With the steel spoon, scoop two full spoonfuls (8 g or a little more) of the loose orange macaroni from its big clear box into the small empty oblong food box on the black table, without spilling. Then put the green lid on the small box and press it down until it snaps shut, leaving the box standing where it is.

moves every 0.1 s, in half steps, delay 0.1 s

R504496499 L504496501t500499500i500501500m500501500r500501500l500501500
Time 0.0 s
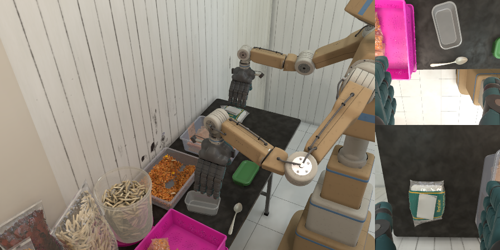C536 R567767691500600501448501415156t500404681i543593684m514593684r486593684l457593684e642702653 L516748502501600499552500585156t500597680i543407683m514407683r486407683l457407683e582699455

R506498500501500502500 L504498501500502500500t500494500i500506500m500506500r500506500l500506500
R511496499503500505500 L506502500499506502500t500488500i500512500m500512500r500512500l500512500
R519498499504500509500 L510510501499512502500t500488500i500512500m500512500r500512500l500512500
R523496500508500515500 L514516502499520502500t500489500i500511500m500511500r500511500l500511500
R529498502512500518500 L518524503499526502500t500490499i500511500m500511500r500511500l500511500
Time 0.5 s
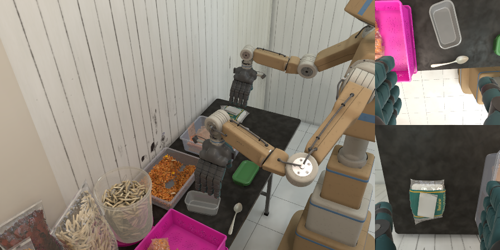C536 R569767691495600503448500415156t500404681i543593684m514593684r486593684l457593684e646707653 L517750502501600499558500581141t500586681i543419684m514419684r486419684l457419684e583700455

R531498502513500522500 L518530503499532502500t500490500i500511500m500511500r500511500l500511500
R535500501514500525500 L517534505499534504500t500490500i500511500m500511500r500511500l500511500
R535500501516500525500 L517534505499534504500t500490500i500511500m500511500r500511500l500511500
R535500501516500525500 L519534505499534502500t500490500i500511500m500511500r500511500l500511500
R534500503514500525500 L519534505499534502500t500490500i500511500m500511500r500511500l500511500
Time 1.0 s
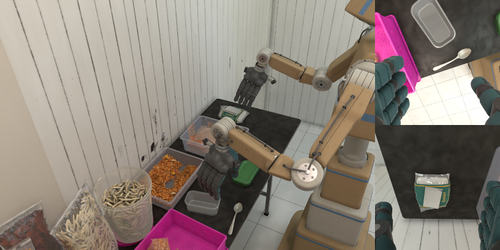C536 R577767692474595517448501415156t500404681i543593684m514593684r486593684l457593684e665724647 L521759503498600499580502560112t500573681i543434684m514434684r486434684l457434684e588706455

R534500503514500525500 L517534505499532504500t500490500i500511500m500511500r500511500l500511500
R532500503514500525500 L517532505499532504500t500490500i500511500m500511500r500511500l500511500
R535500501516500525500 L518534503499534504500t500490500i500511500m500511500r500511500l500511500
R535500501516500525500 L518532503501534502500t500490500i500512500m500512500r500512500l500512500
R535502501516500525500 L520534503499532502500t500490500i500512500m500512500r500512500l500512500
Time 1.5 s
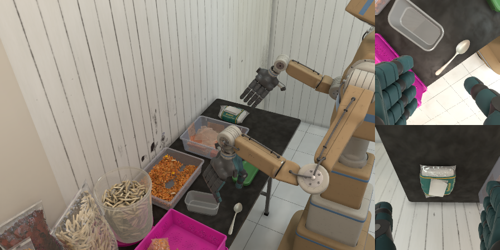C536 R585767692453583529448501415156t500404681i543593684m514593684r486593684l457593684e686735639 L525770504496600499595504531084t500560681i543451684m514451684r486451684l457451684e594713456

R532500503516500525500 L517534505499532504500t500489500i500512500m500512500r500512500l500512500
R531500502514500525500 L517534505499534504500t500489500i500513500m500513500r500513500l500513500
R527500501511500522500 L517532505499534502500t500489500i500513500m500513500r500513500l500513500
R522500502508500515500 L517532505499534502500t500488499i500513499m500513499r500513499l500513499
R514498502506500510500 L517534505499534504500t500488500i500507500m500507500r500507500l500507500
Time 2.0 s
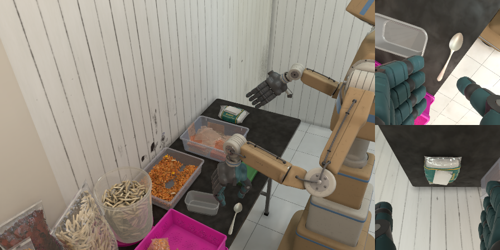C536 R592767693437567539448500415156t500404681i543593684m514593684r486593684l457593684e705740629 L529780505494600501600506499052t500547681i543469684m514469684r486469684l457469684e601718458

R508498502505500505500 L517534505499534504500t500487500i500506500m500506500r500506500l500506500
L517534505501532502500t500487500i500504500m500504500r500504500l500504500
L516534502499528502500t500487500
L514538502499524502500t500496498i500503499m500503499r500503499l500503499
L510540503499516502500t500489496i500506498m500506498r500506498l500506498
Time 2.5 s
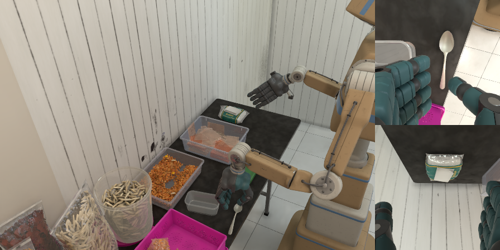C536 R593767693435564540448501415156t500404681i543593684m514593684r486593684l457593684e708741627 L533791506493600503595508469028t500531681i543477684m514477684r486477684l457477684e607723460

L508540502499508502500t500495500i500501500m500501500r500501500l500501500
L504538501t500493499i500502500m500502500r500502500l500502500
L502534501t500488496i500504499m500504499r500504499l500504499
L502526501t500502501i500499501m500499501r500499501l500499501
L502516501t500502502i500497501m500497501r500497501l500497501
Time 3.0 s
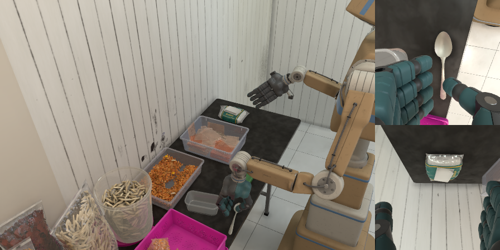C536 R593767693435564540448501415156t500404681i543593684m514593684r486593684l457593684e708741627 L534802506492600503593508464014t500521678i543482682m514482682r486482682l457482682e611728465

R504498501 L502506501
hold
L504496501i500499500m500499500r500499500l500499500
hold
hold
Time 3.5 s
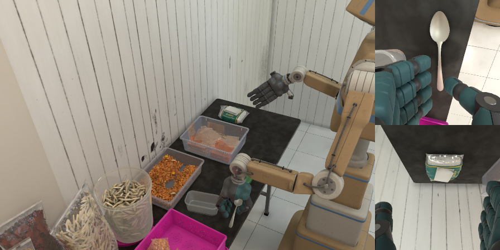C536 R593767693435564540448501415156t500404681i543593684m514593684r486593684l457593684e708741627 L534804506492600503593508464021t500525681i543478684m514478684r486478684l457478684e612729466

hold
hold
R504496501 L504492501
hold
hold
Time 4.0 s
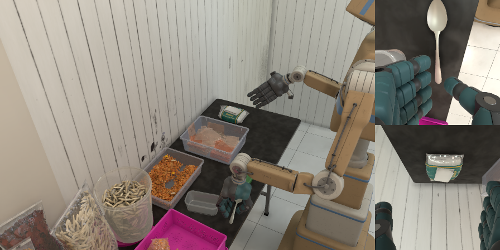C536 R593767693435564540448501415156t500404681i543593684m514593684r486593684l457593684e708741627 L534804506492600503593509464021t500525681i543478684m514478684r486478684l457478684e612729466

R504496501
hold
L504498501
L507502512
L510506525
L514510539
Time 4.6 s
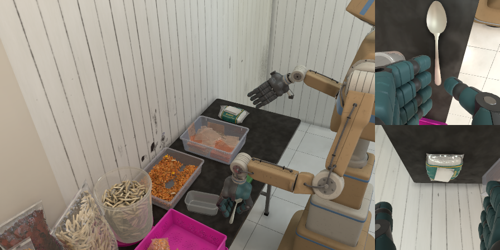C536 R594767693435564540448501415156t500404681i543593684m514593684r486593684l457593684e708740627 L535804508492600503593508464021t500525681i543478684m514478684r486478684l457478684e612729466

L517514546
L517516546
L515516543
L511520528
R502498499 L507522512
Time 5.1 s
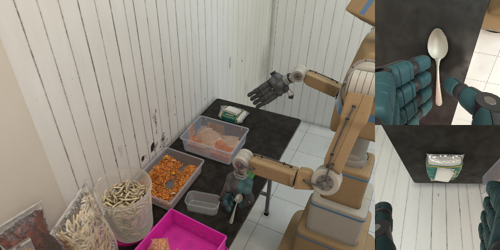C536 R594767693435564540448501415156t500404681i543593684m514593684r486593684l457593684e708741627 L538810520492600503593508464021t500525681i543478684m514478684r486478684l457478684e615735477

L506520502
L509514498499500498500
L514508495498498493500
L516502496498500491500
L514498495496500491500
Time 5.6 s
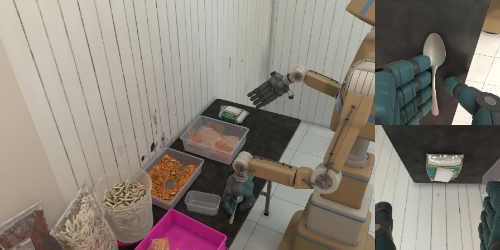C536 R594767693435564540448501415156t500404681i543593684m514593684r486593684l457593684e708741627 L541814520496600502593505465022t500525681i543478684m514478684r486478684l457478684e616736480

L510496494495500488500
L502492499495500488500
L496492501496500491500
L495492503
hold
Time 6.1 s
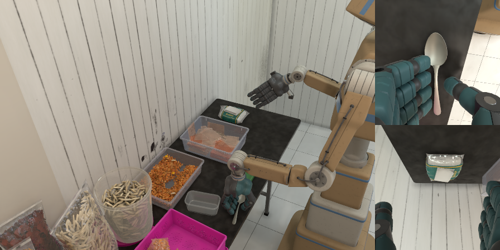C536 R593767693435564540448501415156t500404681i543593684m514593684r486593684l457593684e708741627 L541814519505600498593495464022t500525681i543478684m514478684r486478684l457478684e611735483

hold
L502500499
L502502501
L502506501
L502506501
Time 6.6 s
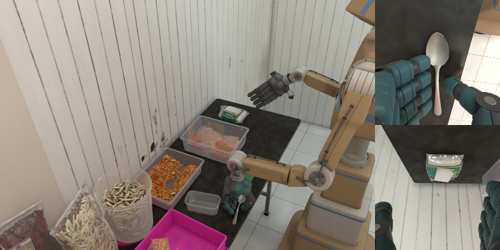C536 R594767693435564540448501415156t500404681i543593684m514593684r486593684l457593684e708741627 L541814519505600498593495464022t500525681i543478684m514478684r486478684l457478684e610735483

L504506501
L504502501
L504502501
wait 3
L504500501t500496499i500502500m500502500r500502500l500502500
L504498501t500494499i500504500m500504500r500504500l500504500
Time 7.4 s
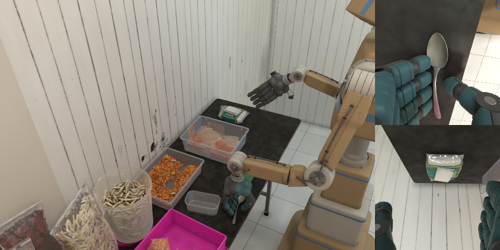C536 R594767693435564540448501415156t500404681i543593684m514593684r486593684l457593684e708741627 L541816519504600498593495464021t500525681i543479683m514478683r486479683l457479683e611735484

Li500504500m500504500r500504500l500504500
Lt500495500i500504500m500504500r500504500l500504500
Lt500496500i500504500m500504500r500504500l500504500
Lt500496500i500504500m500504500r500504500l500504500
Lt500496500i500504500m500504500r500504500l500504500
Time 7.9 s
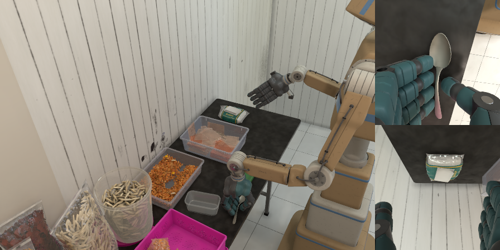C536 R594767693435564540448501415156t500404681i543593684m514593684r486593684l457593684e708741627 L541816520505600498593495464010t500520680i543483683m514483683r486483683l457483683e611735484

Lt500496500i500504500m500504500r500504500l500504500
Lt500496500i500504500m500504500r500504500l500504500
Lt500501500i500505500m500505500r500499500l500505500
Li500505500m500499500r500499500l500505500
Lt500495498i500502499m500502499r500502499l500502499
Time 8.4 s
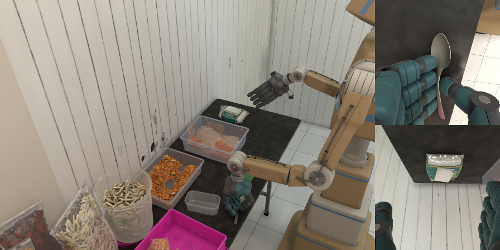C536 R594767693435564540448501415156t500404681i543593684m514593684r486593684l457593684e708741627 L541815520505600498593495464003t500517681i543488684m514488684r486488684l457488684e611735484

Lt500484494i500505498m500505498r500505498l500505498
Lt500476488i500509496m500509496r500509496l500509496
Lt500475487i500511495m500510495r500510495l500510495
Lt500480490m500511496r500511496l500510496
hold
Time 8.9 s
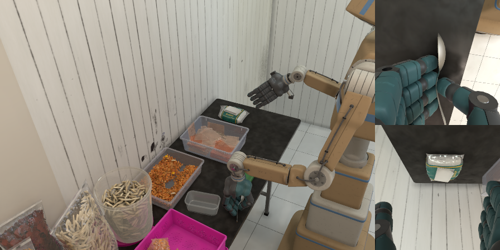C536 R594767693435564540448501415156t500404681i543593684m514593684r486593684l457593684e708741627 L541816519505600498593495464000t500511678i543490683m514490683r486490683l457490683e611735484

Li500509496m500510496r500510496
hold
L502494501
L502492501
L502490499
L502490499
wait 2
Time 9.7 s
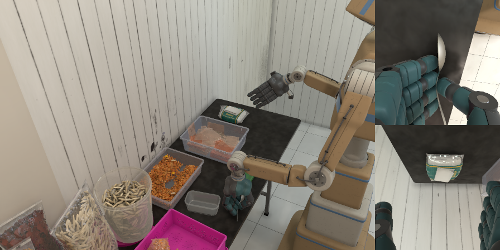C536 R594767693435564540448501415156t500404681i543593684m514593684r486593684l457593684e708741627 L541815519505600498593495464000t500511678i543490683m514490683r486490683l457490683e611735483

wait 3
E492493
E470476
E444455
Lt500482491m500511495r500511495 E429444
E436449
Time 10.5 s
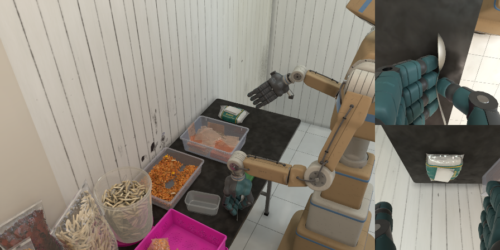C536 R594767693435564540448501415156t500404681i543593684m514593684r486593684l457593684e708741627 L541814519505600498593495464000t500511678i543490683m514490683r486490683l457490683e611735483

L502496500498500500500
hold
hold
L502496500
hold
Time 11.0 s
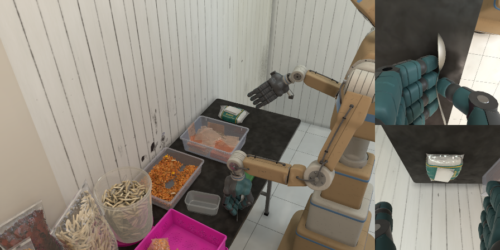C536 R594767693435564540448501415156t500404681i543593684m514593684r486593684l457593684e708741627 L541814519505600498593494464000t500511678i543490683m514490683r486490683l457490683e611735484

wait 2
L502490500
L502480500
L502468500500500502500
L502460498500500504500t500483492
L498454496499504510500
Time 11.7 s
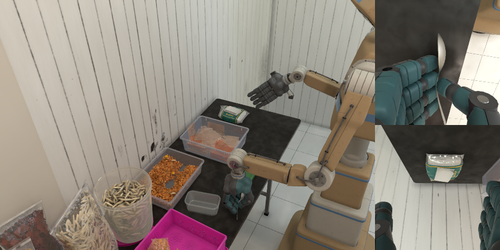C536 R593767693435564540448501415156t500404681i543593684m514593684r486593684l457593684e708741627 L541811519504600498593495464000t500511678i543490683m514490683r486490683l457490683e611735482

L494452492499506518500
L487452491498510526500
L485452489498510532500
L485452489498510534500
L483454487496512532500
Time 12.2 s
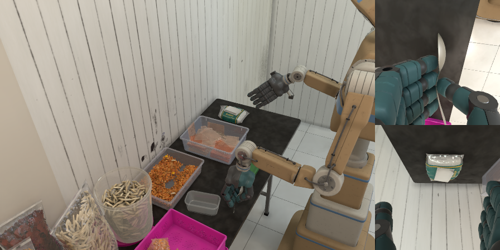C536 R594767693435564540448501415156t500404681i543593684m514593684r486593684l457593684e708741627 L538799517485599497590513458000t500511678i543490683m514490683r486490683l457490683e618735475

L477456491496512532500
L468458496498510530500
L448466507498508528500
L429474516497508524500
L417480523497508522500
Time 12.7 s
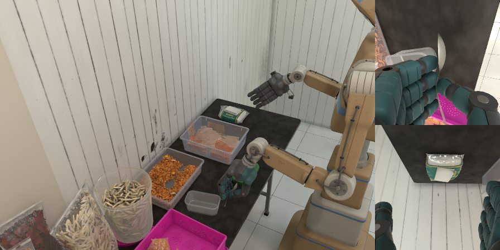C536 R594767693435564540448501415156t500404681i543593684m514593684r486593684l457593684e708741627 L528788516457590497578536449000t500511678i543490683m514490683r486490683l457490683e624735471

L409480525497506522500
L409482527499506522500
L411480527499508522500
L413480525499508522500
L411480525499506522500
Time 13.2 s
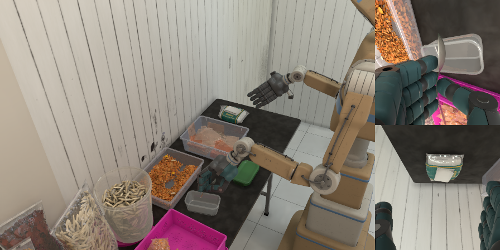C536 R593767693435564540448501415156t500404681i543593684m514593684r486593684l457593684e708741627 L504784523440580499567549444000t500511678i543490683m514490683r486490683l457490683e613734479

L409482525499506522500t500483493m500512494r500512494
L409480527497506522500
L411480527497506522500
L413480527499508520500
L415482525499508520500
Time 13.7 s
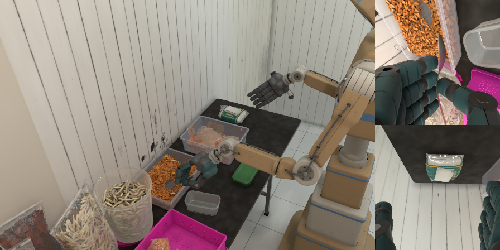C536 R593767693435564540448501415156t500404681i543593684m514593684r486593684l457593684e708741627 L478780530426567502552559439000t500512678i543491682m514490683r486490683l457491682e600731489

L419482523499506520500
L441486518499504516500
L463488512501504510500
L486492507
L498492502500500502500
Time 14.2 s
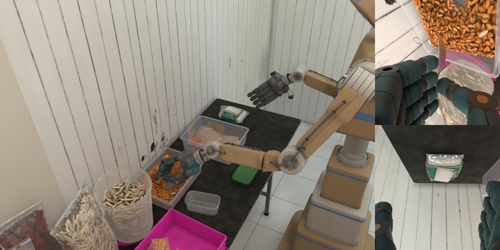C536 R593767693435564540448501415156t500404681i543593684m514593684r486593684l457593684e709741627 L459777535417556506540566436000t500512678i543491682m514490683r486490683l457491682e588726497

hold
hold
hold
hold
hold
R504496500e492508508 Le494504504
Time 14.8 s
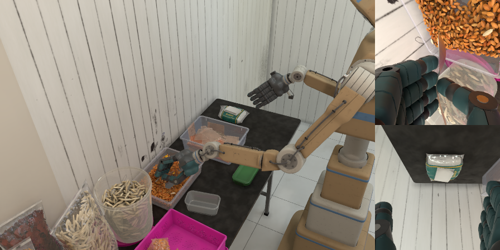C536 R593767693435564540448501415156t500404681i543593684m514593684r486593684l457593684e709741627 L458777535417555506539566436000t500512678i543491682m514490683r486490683l457491682e588725498

Re493512510
Re491514511 Le494512502
Re491516513 L502492500e492512502
R502496502e491518513 Le492516500
Re491520515 Le494518500
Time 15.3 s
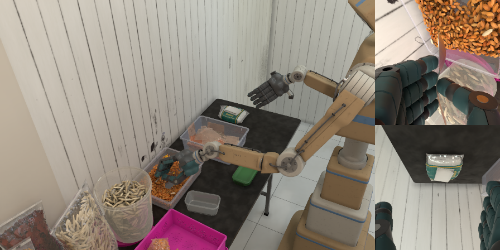C536 R594767693435564540448500415156t500404681i543593684m514593684r486593684l457593684e709744628 L458777535417555506539566436000t500512678i543491682m514490683r486490683l457491682e588729496

Re489522517 Le492522500
Re489526517 Le492524500
Re489528519 Le492526498
Re489528521 L502492500e490526499
Re487530521 Le490528499
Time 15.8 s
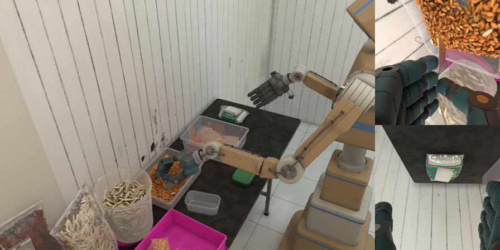C536 R594767693435564540448501415156t500404681i543593684m514593684r486593684l457593684e708750631 L458777535417555506539566436000t500512678i543491682m514490683r486490683l457491682e587736494

Re487530523 Le490530499
R502496500e485532525 Le488532499
Re486532527 Le488532499
Re486532529 Le488532499
Re486530529 Le486530499
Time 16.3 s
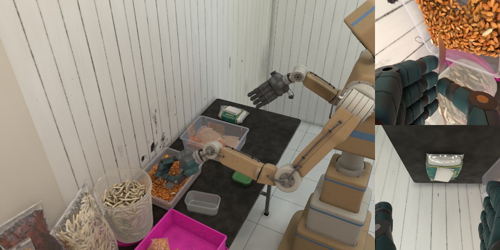C536 R594767693435564540448501415156t500404681i543593684m514593684r486593684l457593684e707759637 L458776535417555506539566436000t500512678i543491682m514490683r486490683l457491682e585744491

Re486530531 L504494502e486530499
Re484528531 Le486530499
Re484528531 Lt500484493m500513494r500513494e486530499
Re484526533 Le484530501
Re482526533 Le484530499
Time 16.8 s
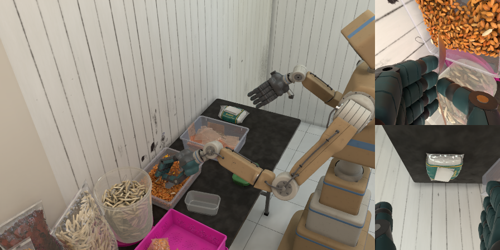C536 R594767693435564540448501415156t500404681i543593684m514593684r486593684l457593684e705767645 L458776535417555506539566436000t500512678i543491682m514491682r486491683l457491682e583753489

Re482524535 Le482528499
Re482524535 Le482528501
Re482522535 Le482528501
Re482520535 L504496500e482528501
Re482520535 Le482526501
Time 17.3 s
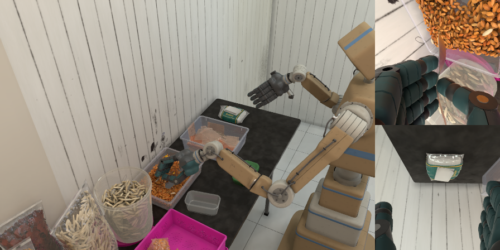C536 R594767693435564540448501415156t500404681i543593684m514593684r486593684l457593684e702774654 L458776535417555506539566436000t500512678i543491682m514491682r486491682l457491682e579761486

Re482518535 Le482526501
R502498502e482516535 L502496500e482524501
R502498502e482516535 Le482524503
Re482514535 Le480524503
Re482514535 Le480524503
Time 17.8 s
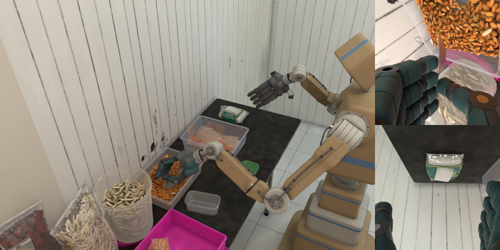C536 R594767693435564540448500415156t500404681i543593684m514593684r486593684l457593684e700779665 L458776535417555506539566436000t500512678i543491682m514491682r486491682l457491682e575768484

Re482512535 Le480524503
R502498500e482510533 Le480524503
Re484510527 Le482520505
Re485508521 Le486516505
Re487506517 L504496500e488514507
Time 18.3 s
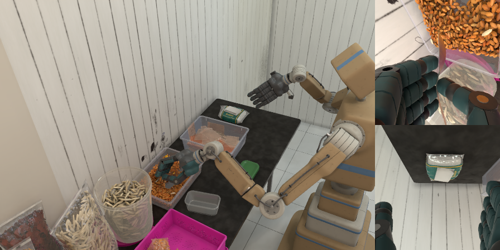C536 R593767693435564540448500415156t500404681i543593684m514593684r486593684l457593684e697781674 L458776536417555506539566436000t500512678i543491682m514491682r486491682l457491682e570774482

R504498502e489506513 Le490512509
Re488508509 Le490512509
L502498500
R504500500e490508503 Le494508508
Re490508503
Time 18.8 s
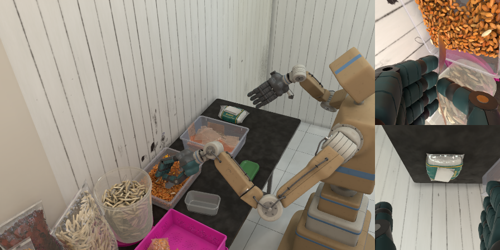C536 R593767693435564541448501415156t500404681i543593684m514593684r486593684l457593684e696781679 L458776536417555506539566436000t500512678i543491682m514491682r486491682l457491682e568776482

hold
hold
hold
hold
hold
L491504511498502504500
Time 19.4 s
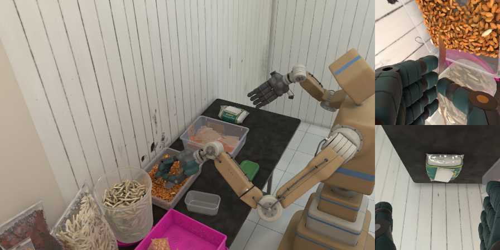C536 R594767693435564540448500415156t500404681i543593684m514593684r486593684l457593684e696781680 L458776536417555506539566436000t500512678i543491682m514491682r486491682l457491682e567776482

L475512523498504508500
L456522541499508512500
L441530550497512514500
L434542540497512516500
L435550524499512516500
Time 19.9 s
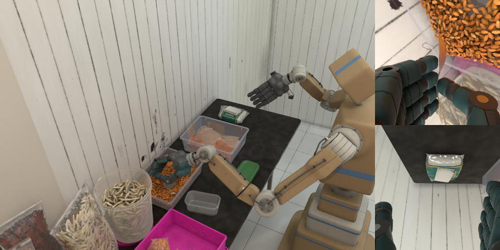C536 R594767693435564540448500415156t500404681i543593684m514593684r486593684l457593684e696781680 L446783545413548511529568432000t500512678i543491682m514491682r486491682l457491682e567780491

L444556507499510512500t500485494m500513493r500513493
L454552501498508508500
L476542505500502502500
L495532512500498496500
L507524518500496494500
